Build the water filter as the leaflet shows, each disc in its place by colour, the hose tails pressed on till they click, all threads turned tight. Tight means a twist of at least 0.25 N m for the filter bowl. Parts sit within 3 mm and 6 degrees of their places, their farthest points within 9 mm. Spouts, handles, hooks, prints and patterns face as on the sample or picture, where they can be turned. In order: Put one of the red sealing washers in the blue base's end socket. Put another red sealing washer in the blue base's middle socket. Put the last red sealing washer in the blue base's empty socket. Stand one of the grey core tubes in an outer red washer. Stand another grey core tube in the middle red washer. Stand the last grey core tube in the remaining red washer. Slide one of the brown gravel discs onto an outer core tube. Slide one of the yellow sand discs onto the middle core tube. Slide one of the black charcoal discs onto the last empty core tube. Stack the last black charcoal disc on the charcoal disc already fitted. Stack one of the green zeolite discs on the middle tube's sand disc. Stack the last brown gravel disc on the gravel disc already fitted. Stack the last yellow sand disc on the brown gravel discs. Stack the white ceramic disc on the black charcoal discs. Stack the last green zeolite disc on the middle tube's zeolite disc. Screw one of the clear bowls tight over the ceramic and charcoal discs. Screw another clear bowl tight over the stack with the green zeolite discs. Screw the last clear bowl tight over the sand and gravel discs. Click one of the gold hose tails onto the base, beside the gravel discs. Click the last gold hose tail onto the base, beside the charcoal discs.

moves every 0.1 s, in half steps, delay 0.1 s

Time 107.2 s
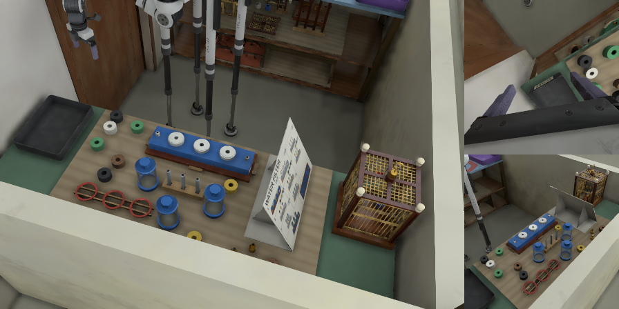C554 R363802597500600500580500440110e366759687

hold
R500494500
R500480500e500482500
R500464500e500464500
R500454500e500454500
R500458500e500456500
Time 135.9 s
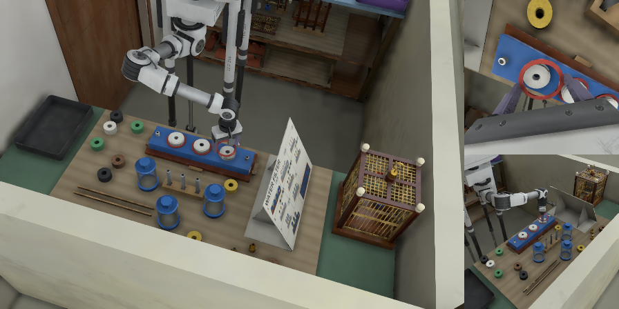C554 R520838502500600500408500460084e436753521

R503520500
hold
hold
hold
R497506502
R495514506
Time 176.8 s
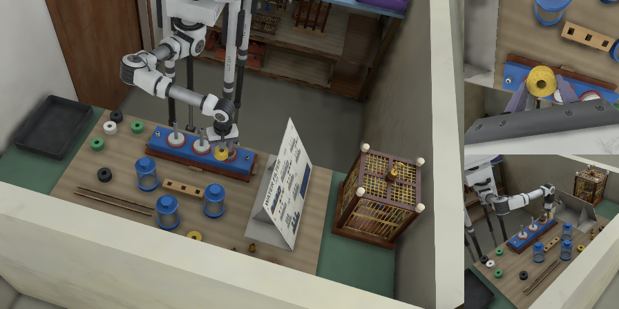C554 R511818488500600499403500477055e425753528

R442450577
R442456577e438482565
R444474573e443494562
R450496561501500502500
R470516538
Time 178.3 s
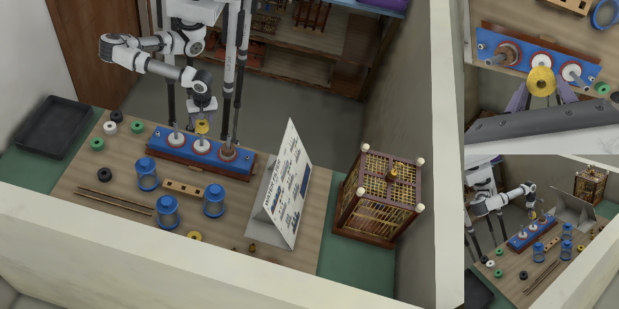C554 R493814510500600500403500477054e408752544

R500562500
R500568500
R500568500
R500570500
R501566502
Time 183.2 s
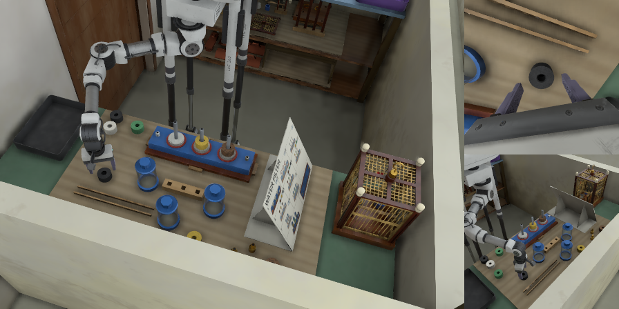C554 R395851476500600500403500476078e390780567

hold
hold
R498510501
R498518501
R498528501
R500532500
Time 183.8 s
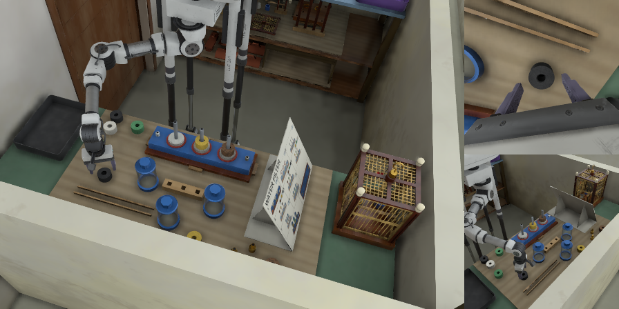C554 R395854477500600500403500476078e390781567

R500528500
R500520500
R500510500
hold
hold
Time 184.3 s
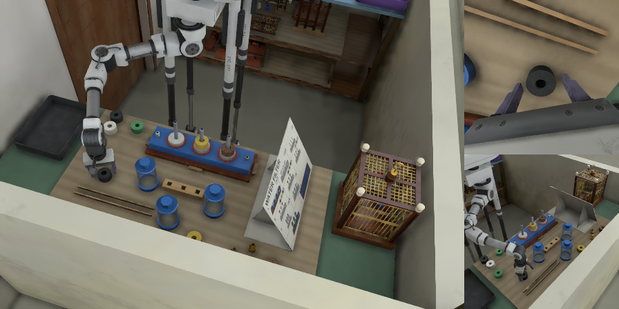C554 R395859477500600500403500476078e391784567

R500500500499500498473
hold
R500500500500500500500
hold
hold
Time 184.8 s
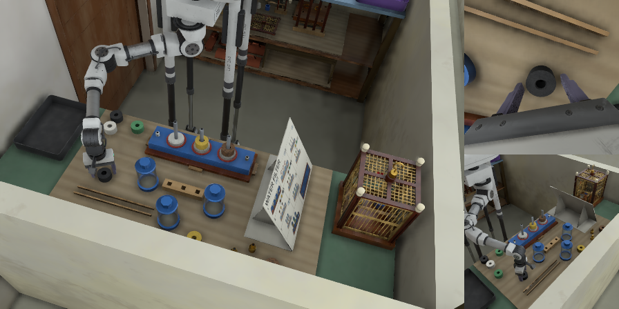C554 R395859477500600500403500476060e391784567

hold
hold
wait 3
R504478502e498496501
R509454506
R530434518
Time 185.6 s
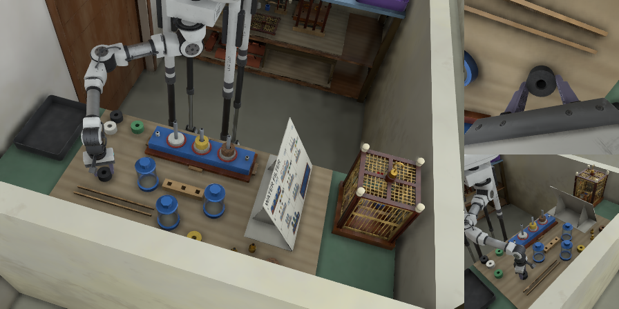C554 R396856477500600500403500476054e390783567

R551424531
R570424541
R579430547
R586436550
R589440550
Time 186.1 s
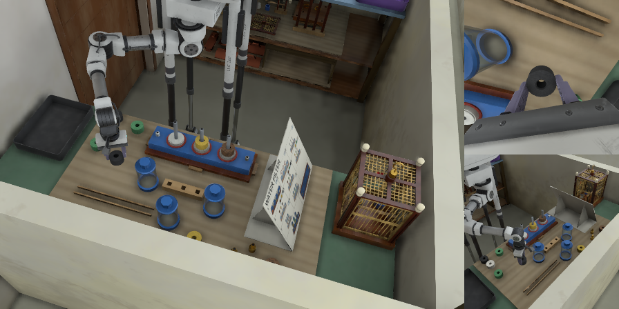C554 R411838486500600499403500476054e388773574

R587442552
R587442552
R587442552
R589442550502500499500e503470505
R589442550
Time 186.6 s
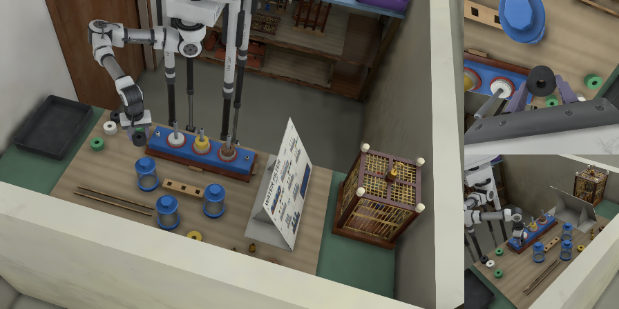C554 R436821501500600499403500476054e389761580

R589442550
R590444552
R590450552
R586468550
R577488544502500499500
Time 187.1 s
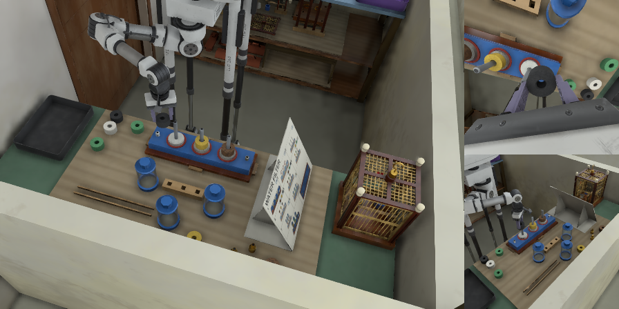C554 R458808514500600499403499476054e392752577

R551510528
R522524511
R507520503
hold
hold
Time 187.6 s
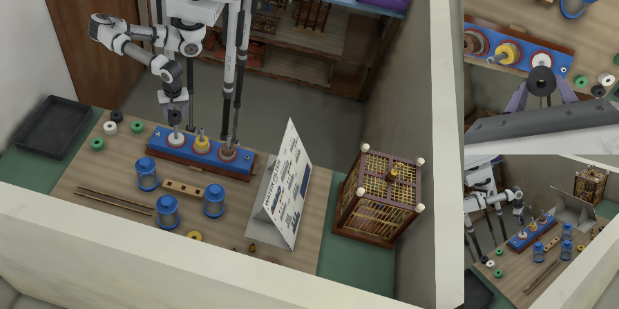C554 R465811518500600500403500476054e393751574

R500500500
hold
hold
R499500498
R499502498
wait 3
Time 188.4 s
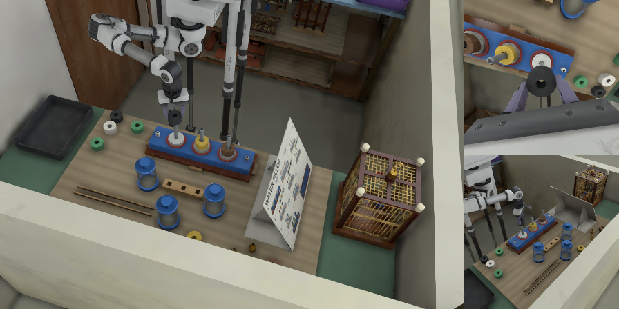C554 R465811518500600500403500476054e393751574

R501502502
R501508502
R500518500
R500530500
R500546500
R500562500
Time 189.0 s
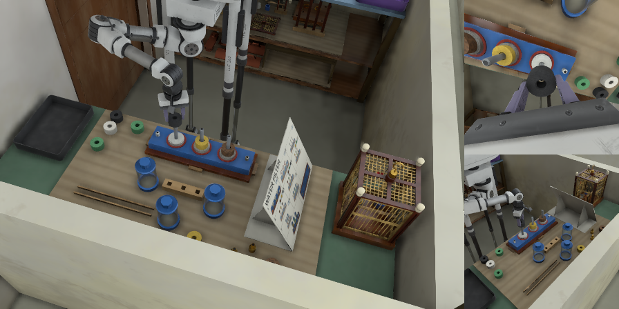C554 R465818518500600500403500476054e392754573

R500570500
R500570500
R502568499
R502564499e495538486
R500546500
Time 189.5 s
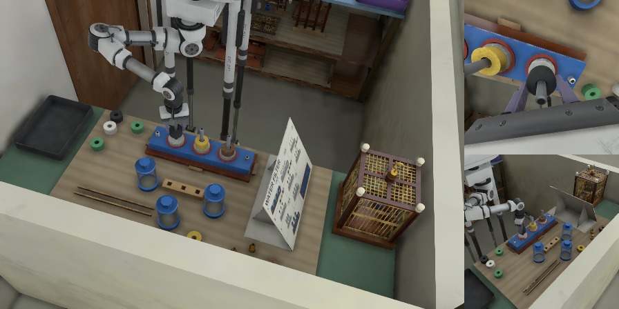C554 R465834518500600500403500476054e391760570

R500526500500500500518
R500510500
hold
hold
hold
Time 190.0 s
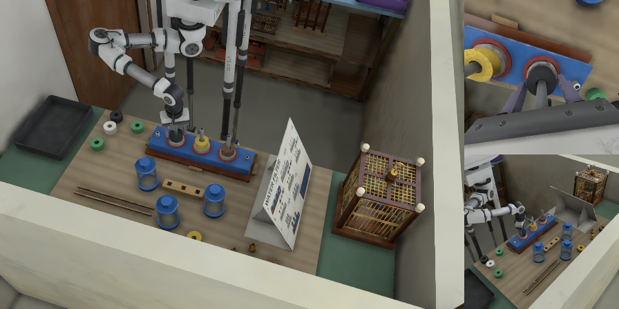C554 R465840518500600500403500476072e391764569

hold
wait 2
R498482501
R493464507
R471460528
R448470548500500500506
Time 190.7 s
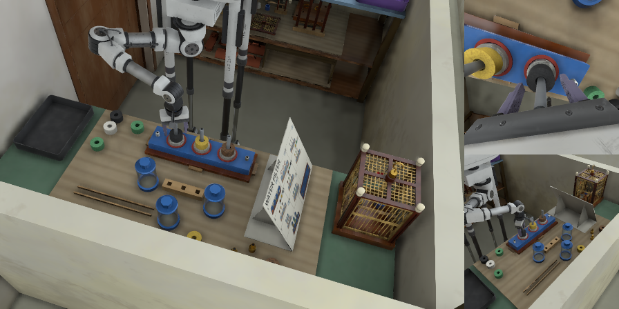C554 R464835519500600500403500476072e390761574

R431488562
R425506567
R419518566
R417522563
R416522558
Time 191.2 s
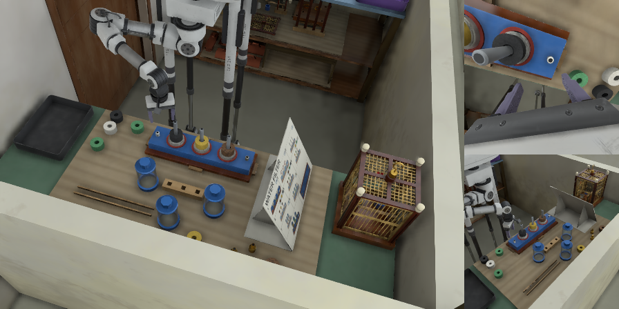C554 R447834534500600500403500476078e387762601

R413522553
R409522548
R406522543
R405520539
R403520536
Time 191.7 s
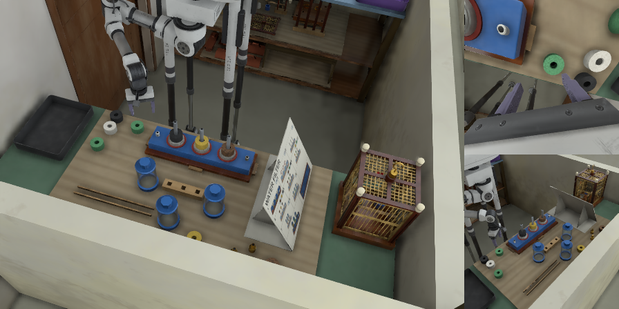C554 R421840548501600500403501476078e394766636

R402520531e525518553
R403522529
R414526523
R428530519498500501500
R455532512
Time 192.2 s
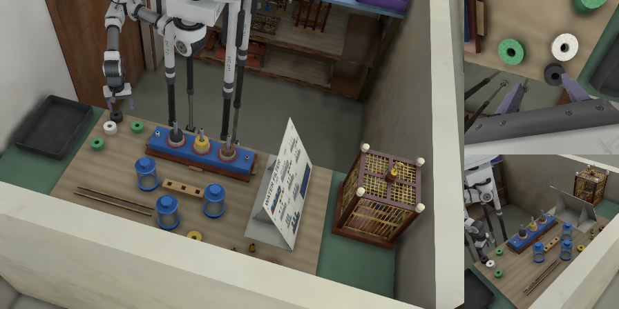C554 R397846556501600500403501476078e399770646

R479528505
R493518500
hold
hold
hold
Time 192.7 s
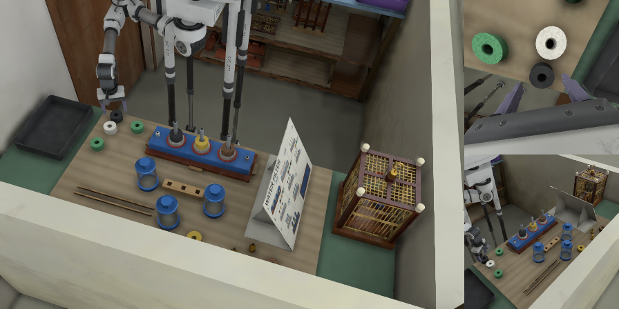C554 R393851557500600500403500476078e399772646

hold
R500510500
R500522500
R500532500
R500536500
R500532500
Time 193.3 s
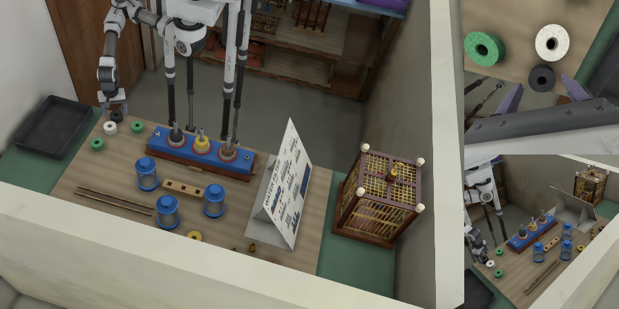C554 R393857557500600500403500476078e398775645

R500524500
R500514500
hold
hold
R500500500500500500473
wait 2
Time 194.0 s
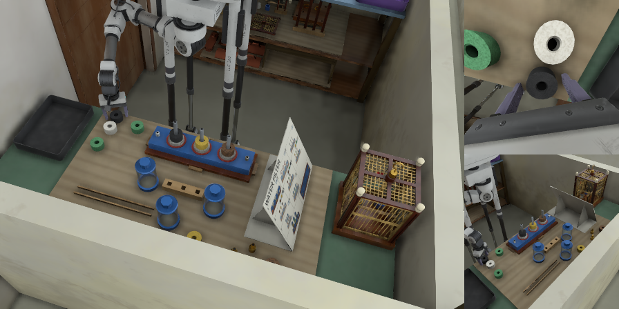C554 R393861557500600500403500476078e398777645

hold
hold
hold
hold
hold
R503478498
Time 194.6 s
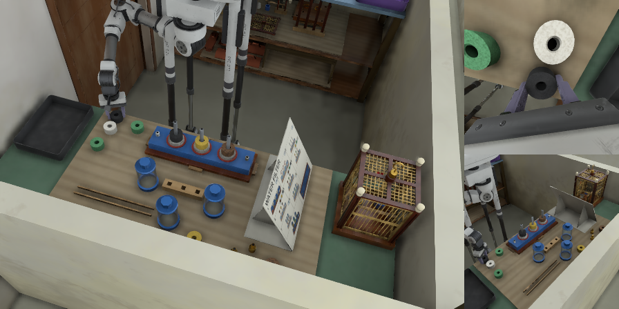C554 R393861557500600500403500476055e398777645

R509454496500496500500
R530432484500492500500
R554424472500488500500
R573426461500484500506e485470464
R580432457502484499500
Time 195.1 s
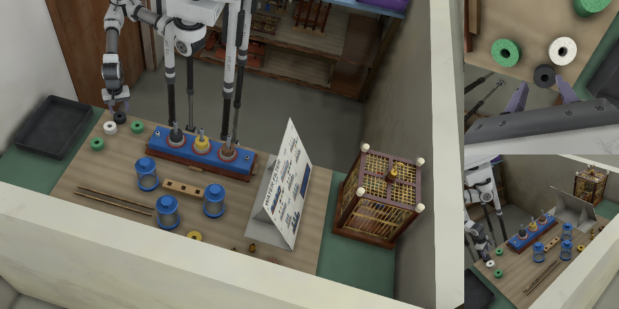C554 R401846553500600499405500470052e397770643

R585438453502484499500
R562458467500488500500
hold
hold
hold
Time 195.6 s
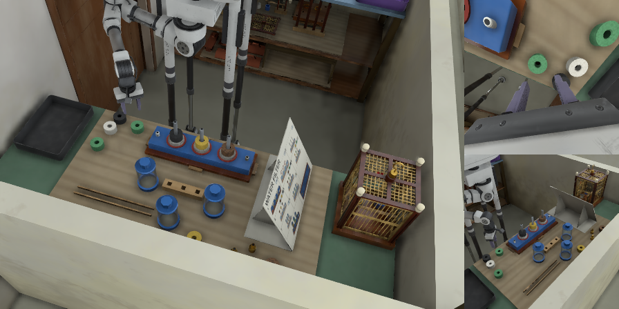C554 R415835545500600500408500461052e393764633

R486510507500504500527
R471524518500508500500
R452542529500512500500
R439556535500516500500
R436558537500518500500
